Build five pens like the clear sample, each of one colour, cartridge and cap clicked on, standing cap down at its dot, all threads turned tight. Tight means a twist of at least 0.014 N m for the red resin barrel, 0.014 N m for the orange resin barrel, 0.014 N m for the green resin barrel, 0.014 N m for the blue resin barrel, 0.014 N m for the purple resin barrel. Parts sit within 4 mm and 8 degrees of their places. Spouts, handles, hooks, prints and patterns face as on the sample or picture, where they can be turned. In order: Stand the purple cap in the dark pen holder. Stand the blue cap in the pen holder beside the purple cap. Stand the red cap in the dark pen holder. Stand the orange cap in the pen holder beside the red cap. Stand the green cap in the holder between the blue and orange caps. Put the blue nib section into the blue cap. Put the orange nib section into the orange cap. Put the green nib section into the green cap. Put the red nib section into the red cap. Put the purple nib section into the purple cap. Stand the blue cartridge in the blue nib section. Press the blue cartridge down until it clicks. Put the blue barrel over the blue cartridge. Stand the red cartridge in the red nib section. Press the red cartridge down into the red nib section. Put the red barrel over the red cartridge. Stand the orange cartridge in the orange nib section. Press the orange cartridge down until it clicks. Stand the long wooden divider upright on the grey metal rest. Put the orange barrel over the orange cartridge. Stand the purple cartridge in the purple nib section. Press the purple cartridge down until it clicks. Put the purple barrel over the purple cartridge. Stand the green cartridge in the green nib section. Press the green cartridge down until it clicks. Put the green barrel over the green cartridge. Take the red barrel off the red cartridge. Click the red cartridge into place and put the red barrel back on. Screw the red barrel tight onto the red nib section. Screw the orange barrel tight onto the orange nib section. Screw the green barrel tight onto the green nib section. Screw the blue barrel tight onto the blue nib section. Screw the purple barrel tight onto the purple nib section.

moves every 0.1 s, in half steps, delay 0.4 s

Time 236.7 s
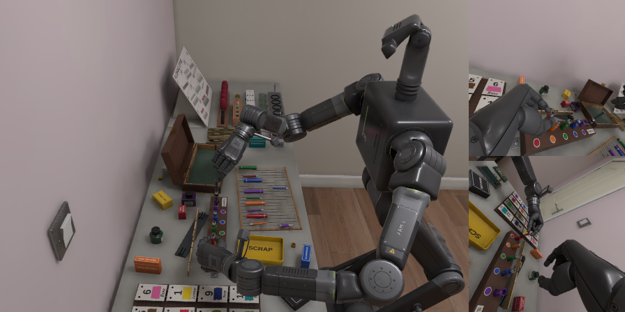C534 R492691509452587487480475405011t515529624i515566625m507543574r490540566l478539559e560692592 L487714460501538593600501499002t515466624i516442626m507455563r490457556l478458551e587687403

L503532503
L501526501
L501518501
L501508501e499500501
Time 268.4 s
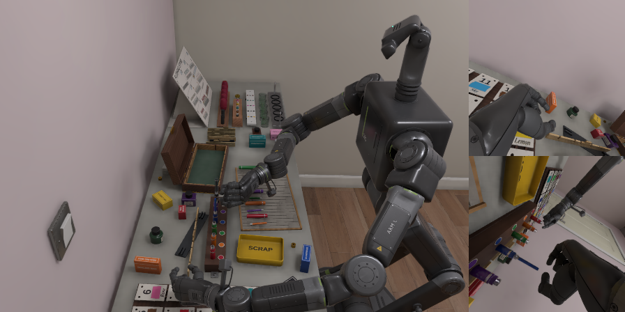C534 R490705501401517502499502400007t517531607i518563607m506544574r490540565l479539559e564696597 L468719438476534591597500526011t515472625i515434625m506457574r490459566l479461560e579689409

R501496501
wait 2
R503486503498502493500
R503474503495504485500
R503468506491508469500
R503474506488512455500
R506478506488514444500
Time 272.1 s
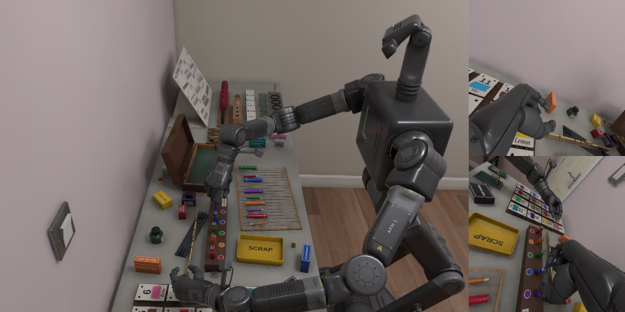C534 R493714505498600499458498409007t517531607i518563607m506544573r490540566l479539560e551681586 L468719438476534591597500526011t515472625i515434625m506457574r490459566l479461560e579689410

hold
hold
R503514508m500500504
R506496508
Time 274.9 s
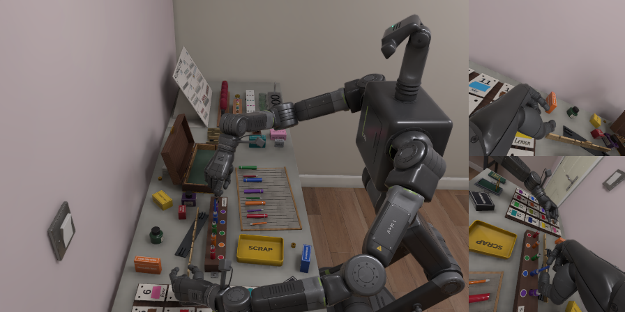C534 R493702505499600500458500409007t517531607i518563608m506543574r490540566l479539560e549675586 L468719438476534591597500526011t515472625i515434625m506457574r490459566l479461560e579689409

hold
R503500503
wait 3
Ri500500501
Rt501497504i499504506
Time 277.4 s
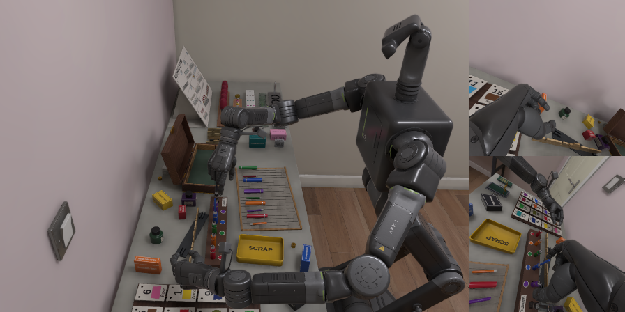C534 R497701515501600500464500407042t515506625i516584625m506543574r490540566l479539560e551677594 L467712451476534591597500525011t515472625i515434625m506457574r490459566l479461560e580687407

R533528579500484497500t500509500i500489500
R534530580500484497500t500510500i500494500
R533532579500484497500t500501499i500497499
R531534580500482497500t500505499i500492498m500500499r500500499l500501499
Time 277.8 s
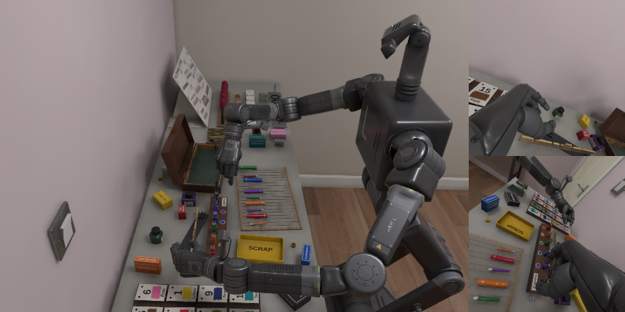C534 R503707530503600499475500403022t515520625i516569626m506543574r490540566l479539560e558680607 L467712455476534591597500526011t515472625i515434625m506457574r490459566l479461560e579687408

R531536577500482497500t500503500i500499500m500501500r500500501l500501500
R531536577500484497500t500503500r500500501
R531538574500484497500t500503501m500500501r500500501
R530540570500486497500t500503499i500497499m500500499r500500499l501500500
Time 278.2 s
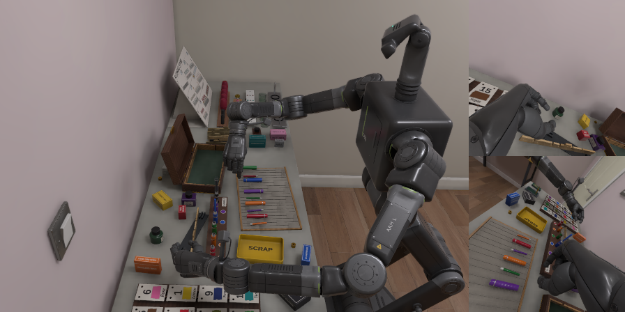C534 R509713546504600499487500401011t515526624i516562625m506543574r490540566l479539560e566683618 L467712455476534591597500526011t515472625i515434625m506457574r490459566l479461560e579687408

R525542563500486497500t499501500i499500500m500499500r500500499
R521538548500490497500t499501500l500499500
R513532532500492497500
R507518515
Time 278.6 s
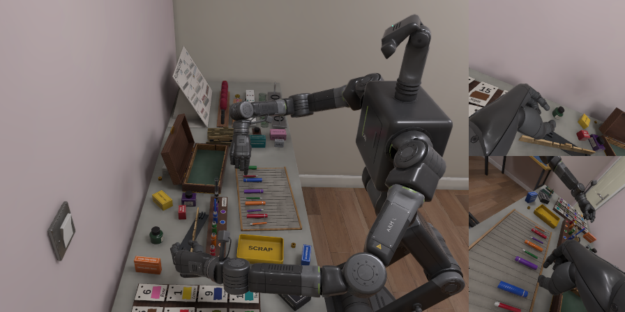C534 R515721561506600500498500400007t515531624i516561625m506544574r490540566l479540560e574685626 L467712455476534591597500526011t515472625i515434625m506457574r490459566l479461560e579687408

R503506506i500501500
hold
hold
hold
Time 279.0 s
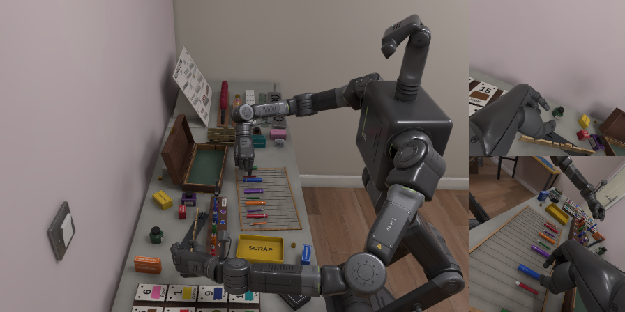C534 R518728568508600500503499400006t515531624i515561625m506543574r490540566l478539560e577686628 L467712455476534591597500526011t515472625i515434625m506457574r490459566l479461560e579687408

hold
hold
R501496499
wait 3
R500516500
R499534499500498503500
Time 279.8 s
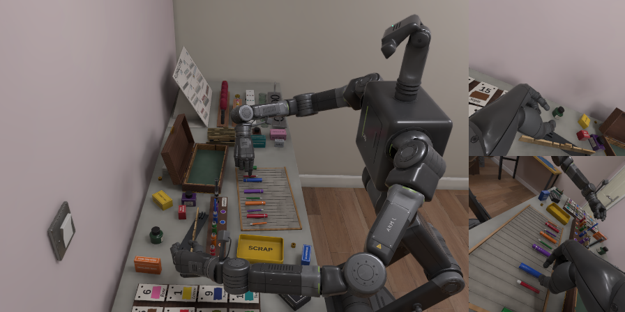C534 R518728568508600500503500400006t515531624i516562625m506543574r490540566l478539560e577686628 L467712455476534591597500526011t515472625i515434625m506457574r490459566l479461560e579687408

R500542500
R500536500
R501526501
R503518500
hold
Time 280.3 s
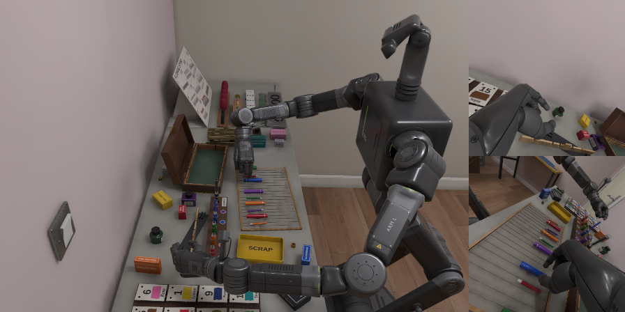C534 R518733567507600500504500400006t515531624i516562625m506543574r490540566l478539560e578688627 L467712455476534591597500526011t515472625i515434625m506457574r490459566l479461560e579687408

hold
hold
hold
hold
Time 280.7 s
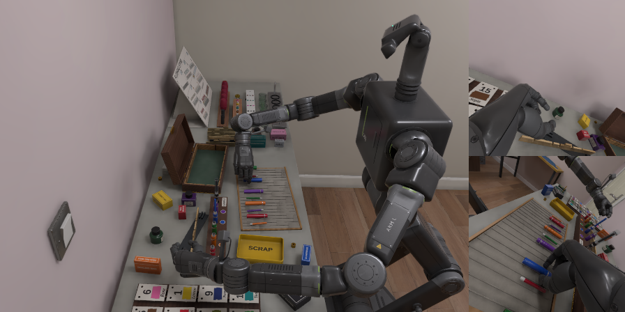C534 R518737567507600500504500400006t515531624i516562625m506543574r490540566l478539560e578689626 L467712455476534591597500526011t515472625i515434625m506457574r490459566l479461560e579687408

Rt500505500i500496500
hold
Rt500505500i500495500
Rt501505498i501495498
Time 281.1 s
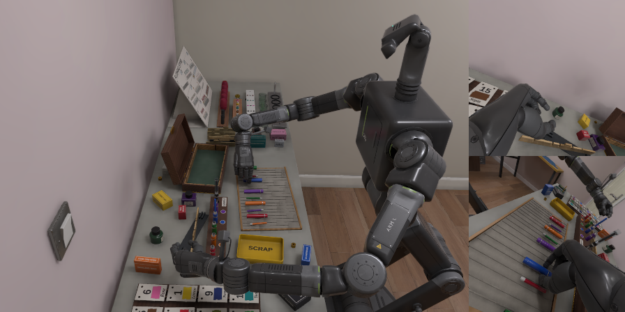C534 R518737567506600500504500400006t515531624i516562625m506543574r490540566l478539560e578689626 L467712455476534591597500526011t515472625i515434625m506457574r490459566l479461560e579687408

Rt502511496i502489496m500500497r500500498l501501498
Rt502517493i503484493r500500497
Rm500500497l501501497
Rt502517494i503484494m500500497r500500497
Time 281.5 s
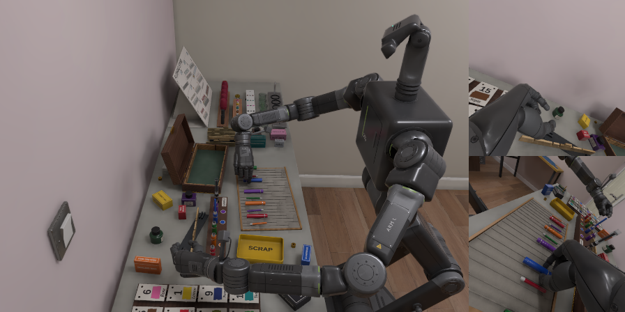C534 R518737567506600500504500400003t515534625i515560626m506543574r490540566l478539560e578689626 L467712455476534591597500526011t515472625i515434625m506457574r490459566l479461560e579687408

Rm500500497r500500497l501500498
Rm500500497l500500498
Rm500500497r500500497l500500498
R500498500
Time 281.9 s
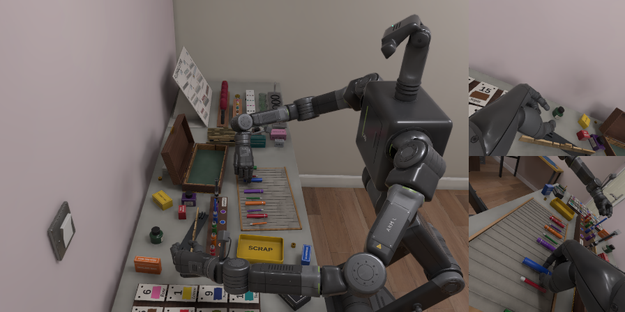C534 R518737567506600500504500400001t515535624i516559625m506543571r490540563l479540557e578689626 L467712455476534591597500526011t515472625i515434625m506457574r490459566l479461560e579687408

R500482497501500501500m500500497r500501497l500501498e493488504
R500462492506502503500
R497436475514504511500m500500497r500501498l500501498
R491422452523508519500
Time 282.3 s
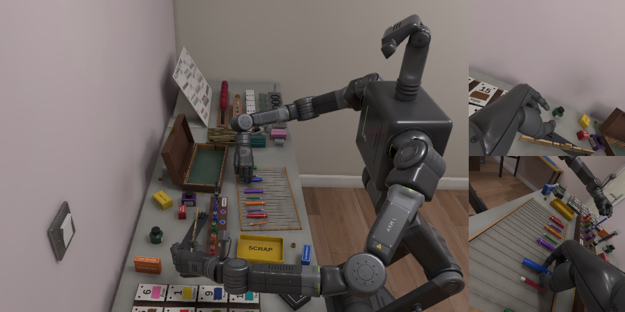C534 R518737567507600500504500400001t515535624i517559625m506543567r490540559l479540554e578689626 L467712455476534591597500526011t515472625i515434625m506457574r490459566l479461560e579687408

R487414430530510532500
R486418417533512543500m500501499r499501499l500501499
R483426411531510552500
R480434408527508556500
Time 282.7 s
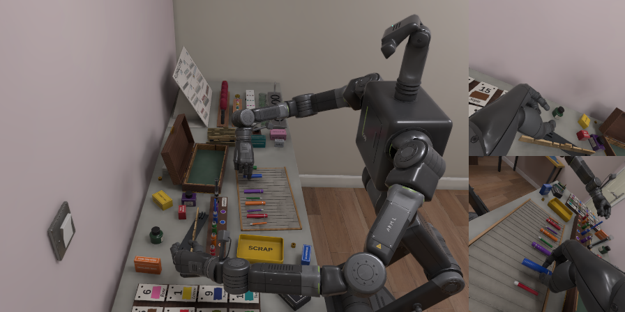C534 R516727563500600509501509400001t515535624i517559625m506543564r490541557l478541552e575685627 L467712455476534591597500526011t515472625i515434625m506457574r490459566l479461560e579687408

R480442408520506560500t503516495m500501499r500501499l500500499
R480446408513502565500
R480452414507498568500
R477456420503492566500
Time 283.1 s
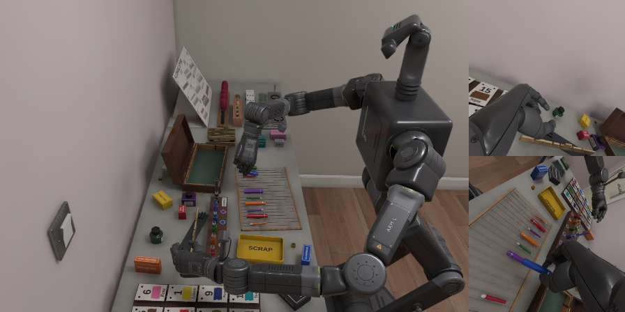C534 R511712547470590530488528405002t515535624i517559625m506544563r490542556l478542551e565680619 L467712455476534591597500526011t515472625i515434625m506457574r490459566l479461560e579687408

R476460421497486567500
R474466423493482565500
R472472426490478562500
R469474429487474560500
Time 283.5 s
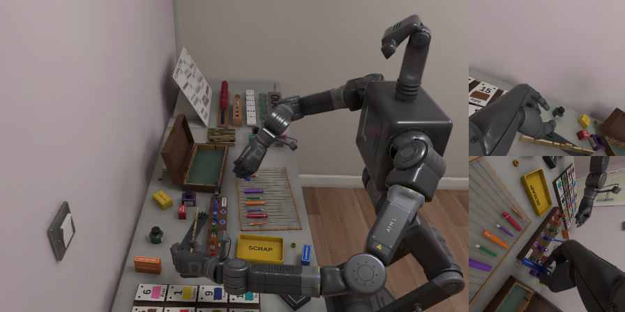C534 R505702529435567535476526406002t515535624i517559625m506545562r490543556l478542551e559682607 L467712455476534591597500526011t515472625i515434625m506457574r490459566l479461560e579687408

R463478434487472557500
R461486440487472551500
R461496454490476540500
R464504471493482527500
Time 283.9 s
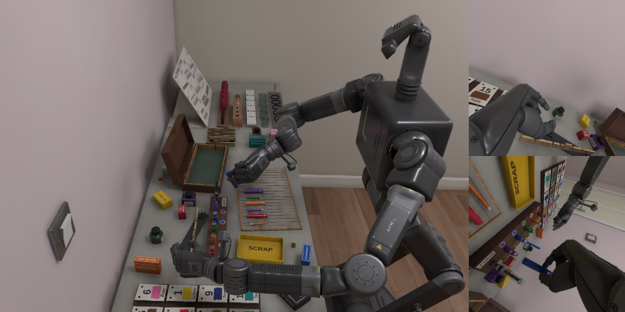C534 R499695513409535521482510402002t515535624i517559625m506545562r490543556l478542551e560687602 L467712455476534591597500526011t515472625i515434625m506457574r490459566l479461560e579687408

R474506486496488516500e503506494
Re499500499
hold
hold
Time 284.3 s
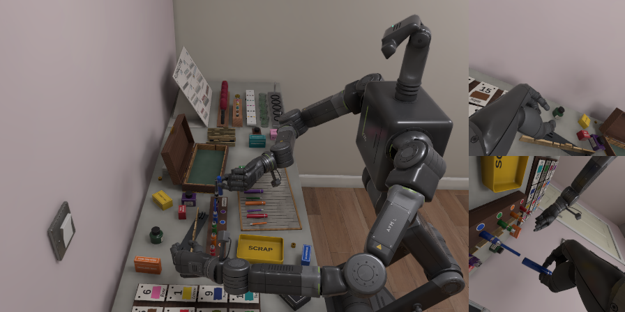C534 R491692502401509504496500400002t515535624i517559625m506545562r490543556l478542551e562693599 L467712455476534591597500526011t515472625i515434625m506457574r490459566l479461560e579687408

hold
Rt503516494
hold
R502498504
hold
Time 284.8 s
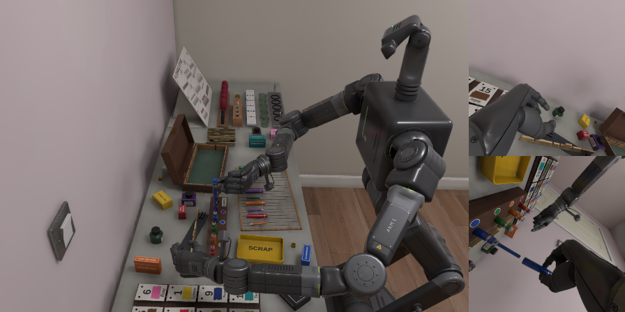C534 R489693501400507501499500400002t515535624i517559625m506545562r490543556l478542551e562693599 L467712455476534591597500526011t515472625i515434625m506457574r490459566l479461560e579687408

hold
R503498503
hold
hold
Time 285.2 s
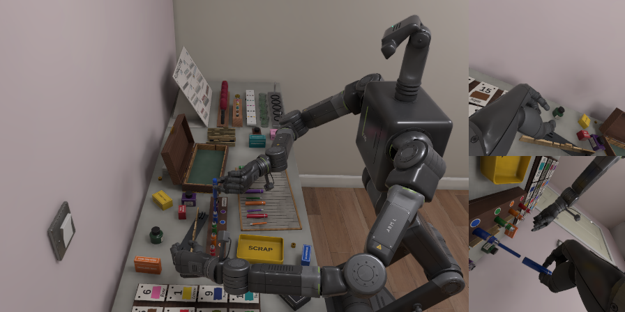C534 R489693502400507501499500400002t516535624i517559625m506545562r490543556l478542551e562693599 L467712455476534591597500526011t515472625i515434625m506457574r490459566l479461560e579687408

R503504503497500503500
R504514501494500503500
R504520501
R501518501
R500524503
R501532501
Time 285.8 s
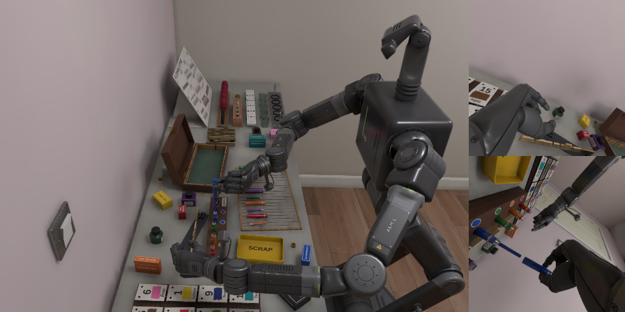C534 R489694502400506501499498400002t516535624i517559625m506545562r490543556l478542551e564695599 L467712455476534591597500526011t515472625i515434625m506457574r490459566l479461560e579687408

R501538501
R501536501
R503534503
R503530503
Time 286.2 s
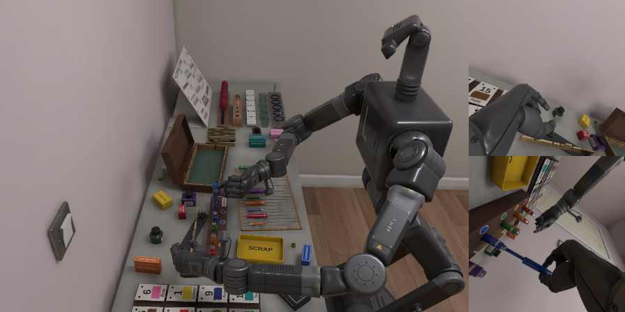C534 R489700502400506501499497400002t516535624i517559625m506545562r490543556l478542551e567699598 L467712455476534591597500526011t515472625i515434625m506457574r490459566l479461560e579687408

R501522501
R501516501
hold
hold
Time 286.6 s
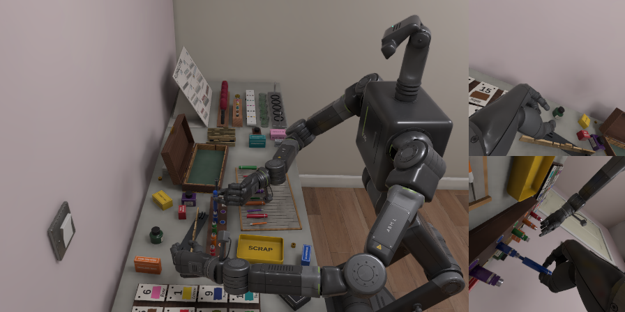C534 R489707502400506501499497400002t516535624i517559625m506545562r490543556l478542551e571703596 L467712455476534591597500526011t515472625i515434625m506457574r490459566l479461560e579687408

Rt504516495
hold
hold
hold
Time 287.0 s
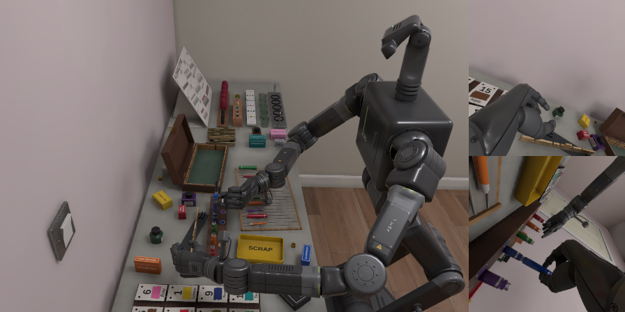C534 R489709502400505501499497400002t516535624i517559625m506545562r490543556l478542551e572704596 L467712455476534591597500526011t515472625i515434625m506457574r490459566l479461560e579687408

Rt501508497i500491497
Rt500500499i500499500
Rt500499500i500501500
Rt500499500i500502500
Rt500499500i500502500
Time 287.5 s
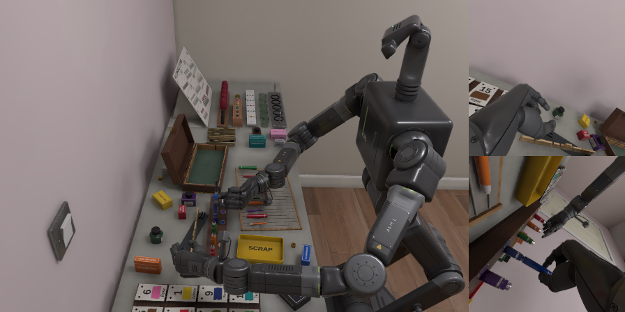C534 R489709502400506501499497400002t517535624i517559625m506545562r490543556l478542551e572704596 L467712455476534591597500526011t515472625i515434625m506457574r490459566l479461560e579687408

Rt500498500i500503500
Rt500497500i500503500
Rt500496500m500499503r500499502l500499501
Ri499502500m500499506r500498506l501497503
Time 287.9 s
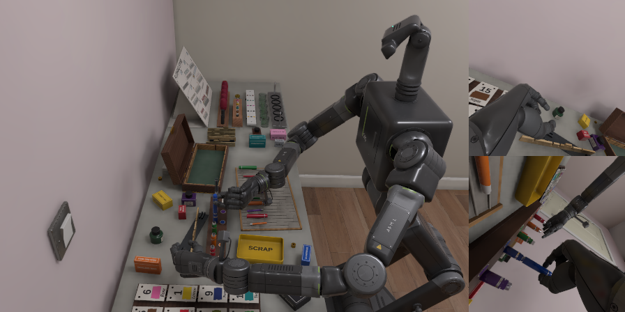C534 R489709502400506501499497400006t516533624i517561625m506545562r490543556l478542551e572704596 L467712455476534591597500526011t515472625i515434625m506457574r490459566l479461560e579687408

Rr500499505l500499504
R503496503t499499500m500501505r500499503l501499503
R504492501i499500500m500501504r500500502l501500506
R507486501r500500502
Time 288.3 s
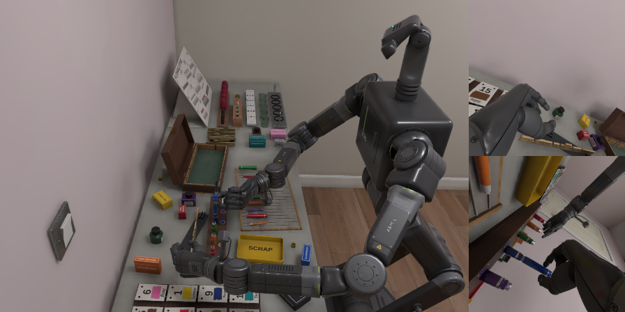C534 R489709502400506501499497400010t516529624i517564625m506544564r490542557l478541551e572704596 L467712455476534591597500526011t515472625i515434625m506457574r490459566l479461560e579687408

R511478500m500500502r500500502
R517468502m500500502r500500502
R523454502r500500502
R520458502r500500502
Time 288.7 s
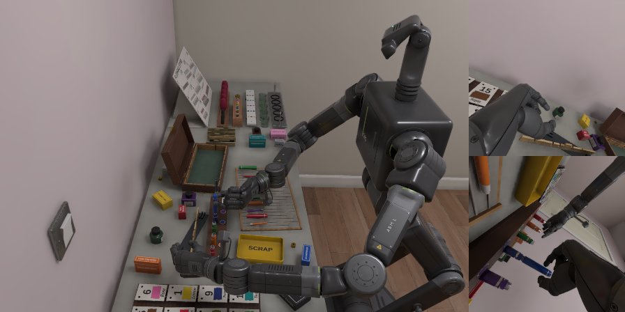C534 R489709502400506501499497400012t515528624i515565626m506545570r490541562l479539557e572704596 L467712455476534591597500526011t515472625i515434625m506457574r490459566l479461560e579687408

R513474501m500499501r500500502
hold
Rm500499501
Rm500500501
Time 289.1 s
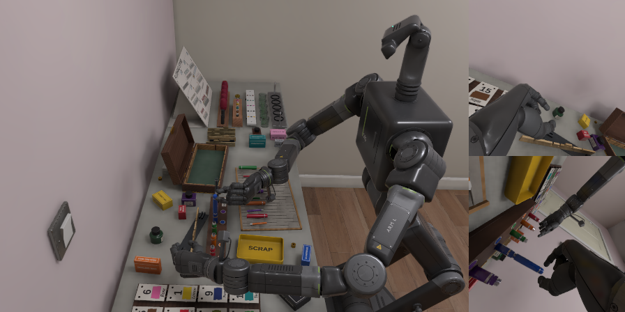C534 R493702502400505501499497400012t515528624i515565626m507545572r490541564l479540559e569701598 L467712455476534591597500526011t515472625i515434625m506457574r490459566l479461560e579687408

hold
Lt500504501i499495502
Lt500516502i499482502
Lt500530501i500469500
Lt501535498i501467497
Lt501526496i501477496
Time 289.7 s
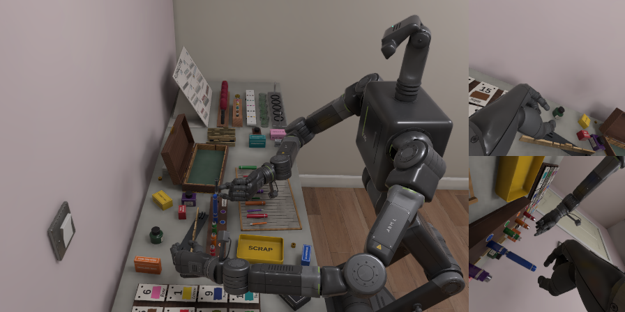C534 R493700502400506501499497400012t515528624i515565626m507544574r490541566l479540559e569701599 L467712455476534591597500526012t515472625i515434625m506457574r490459566l479461560e579687408

hold
hold
Li500499500
hold
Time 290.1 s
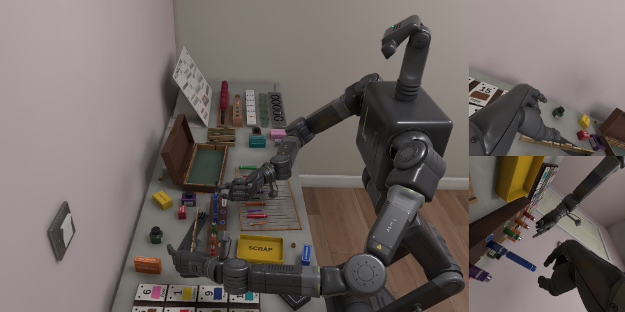C534 R493700502400506501499497400012t515528624i515565626m507544574r490541566l479540559e569701598 L467712455476534591597500526060t515503625i515400625m506456574r490459566l479461560e579687408

hold
R517494502493500496500 L504480507499502501500t500491502i500509502
R533492504483500489500e513510507 L507460515497506503500t500485502i500512502
R548496505467500477500e530522509 L516440544489514509500t500484498i500511501
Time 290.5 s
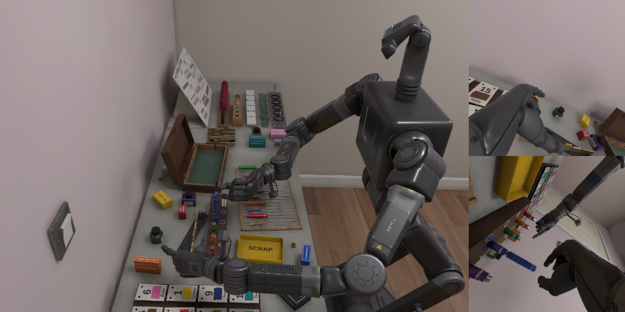C534 R493700502400506501499497400012t515528624i515565626m507544574r490541566l479540559e569701598 L467712455476534591597500526071t515512623i515394623m506456574r490459566l479461560e579687408

R554502507455498468500 L528434572480524515500t500487493i500511495
R558510509448498461500 L536442598476534519500t500489487i500511489e481468493
R557516510447498460500 L540458608474538522500t500490485i500512484
R555518509445498459500 L542472618472542523500t501489488i501511486
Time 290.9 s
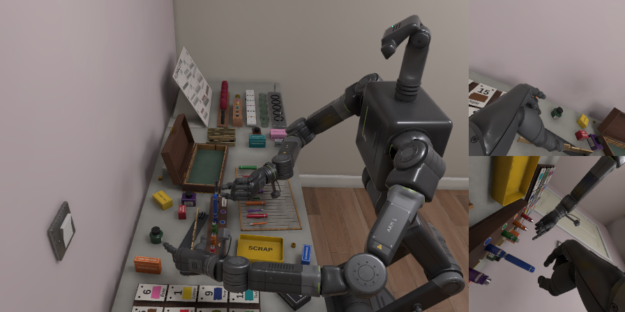C534 R497700502401511500499490401012t515528624i515565626m507544574r490541566l479540559e572703600 L468708456478535591597502523056t516502625i515404626m506456574r490459566l479461560e579684406

R551520507445496459500 L543482619469542523500t501487493i501510492
R550520509447496457500 L545490621469542523500i502510498
R550522509447496457500 L545494621471542525500t501489500i501511500e457490536
R551522510448496456500 L546500622471542525500t501493500i502512500e453488543
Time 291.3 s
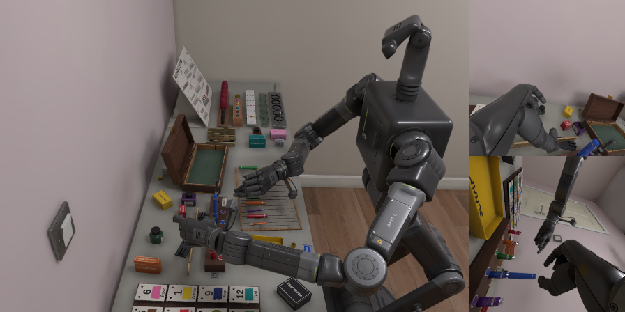C534 R508704503407535491493457410012t515528624i515565626m507544574r490541566l479540559e584711601 L475698475493548587599517499033t516486611i515420612m506456574r490459566l479461560e575680406

R548526510448496456500 L546504622469542523500i501505500e450488549
R547526512450496454500 L546510622469542523500t500497500i500505500e447490558
R545530510450496454500 L546514622469542523500t500501500i500501499e446488565
R545526510450496454500 L545516621471542525500t500503499i501506498m500500499r500500499l500500499e449486573
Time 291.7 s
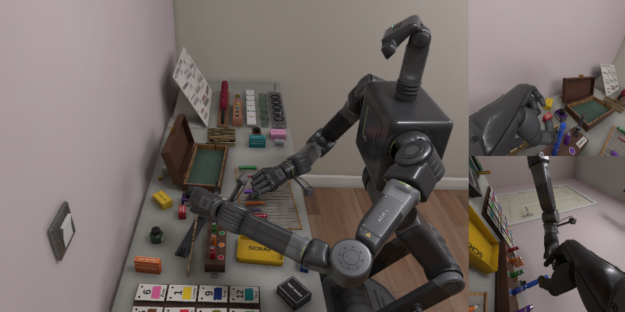C534 R519709503421554472478432430012t515528624i515565626m507544574r490541566l479540559e599717602 L484698498507565576590529467014t517473606i517432608m506456574r490459566l479461560e566678413

R544528509451496453500 L548520621471542525500t500500499i500502500m500500501r500501500l501500500e449486582
R544528509454494453500 L548524618472540523500t500496500m500500501e452488590
R540530508457494456500 L546530616472540523500t500496501m500500501e457486594
R533524506464496463500 L546534616472538523500t500499500i500501500
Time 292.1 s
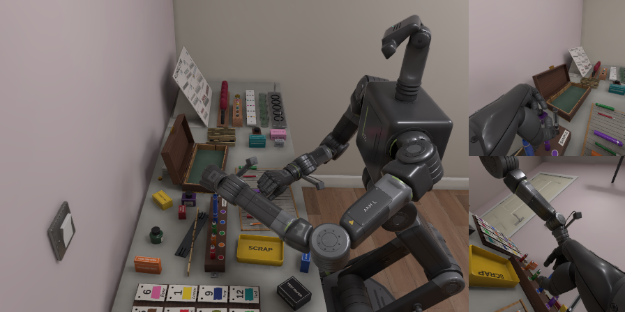C534 R529715504441562449457422455012t515528624i515565626m507544574r490541566l479540559e612720603 L493701521515581557571531437008t517470607i518438608m506457574r490459566l479461560e556676426

R523518505475498474500 L545540615472538523500t501497498i501505498m500500498r500499498l500500498
R513508501488500486500 L546546611472538523500t500500499i500501499m500500499r500499500l499500500
L543554605474536522500t500499500i500499500
R501498499499500499500 L540566597476534519500m500500501r500500501l500500501e498494617
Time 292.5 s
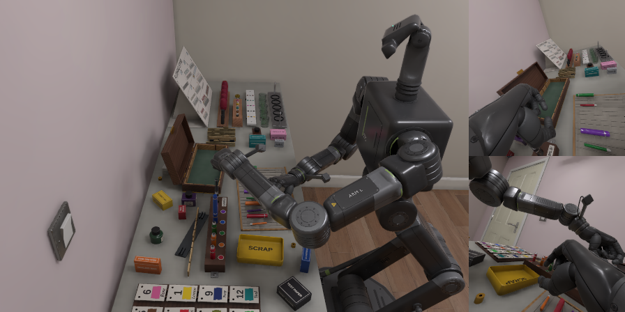C534 R538720505462558428434429477012t515528624i515565626m507544574r490541566l479540559e621720606 L502707544514592536545526415004t518468607i518440608m506457575r490460566l479461560e547673444

L537576586478530517500e505490613
L525572560485520513500e512496583
L516562535492512509500
L507540510
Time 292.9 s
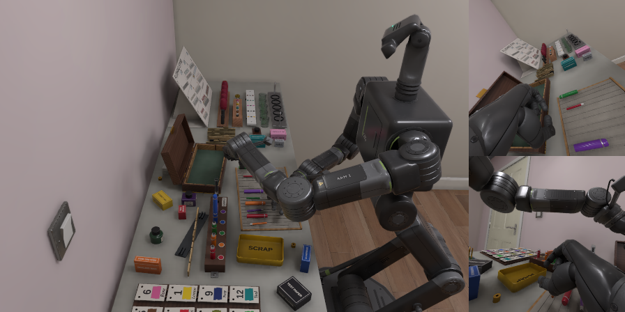C534 R540722505468555423427434483012t515528624i515565626m507544574r490541566l479540559e623721606 L510717565506599515518514403003t518467606i518441607m506457573r490459566l478461560e545672468

L503514500
hold
hold
hold
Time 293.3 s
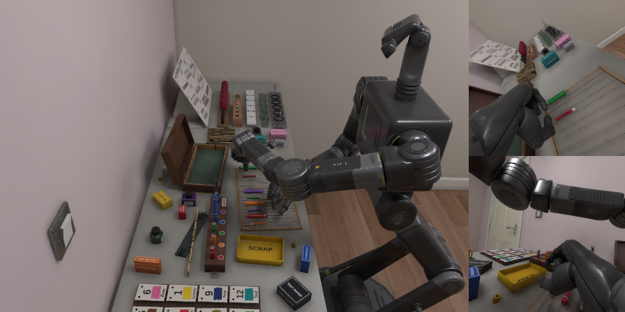C534 R540722506468555423427434483012t515528624i515565626m507544574r490541566l479540559e623720606 L515731576500600505504505400003t518467606i518440608m506457574r490460566l479461560e547673481

hold
hold
R500500494 L500498494
R501500493
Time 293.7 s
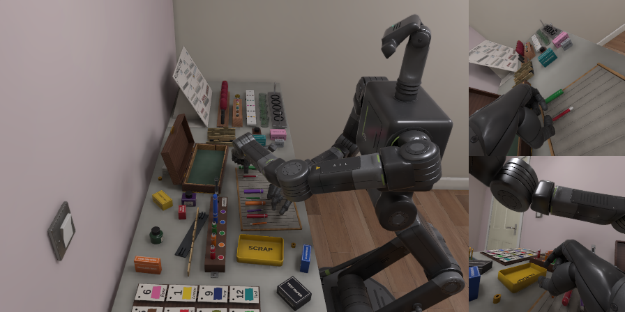C534 R540722506468555423427434483012t515528624i515565626m507544574r490541566l479540559e623720606 L515732576500600505504505400003t518467606i518440608m506457574r490460566l479461560e547673481

hold
hold
hold
L501520499
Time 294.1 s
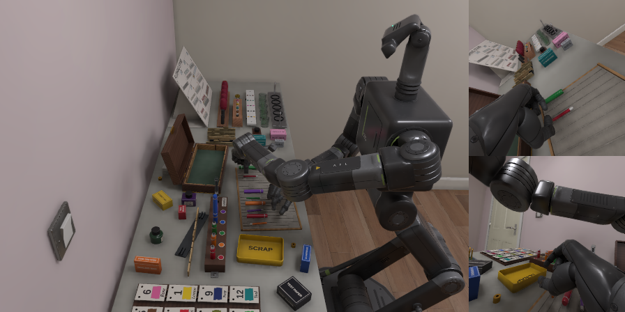C534 R540722505468555423427434483012t515528624i515565626m507544574r490541566l479540559e623721605 L514732575500600505505505400003t518467606i518440608m506457574r490460566l479461560e547673480

L499540499
L500544497
L499528499
L501512499
hold
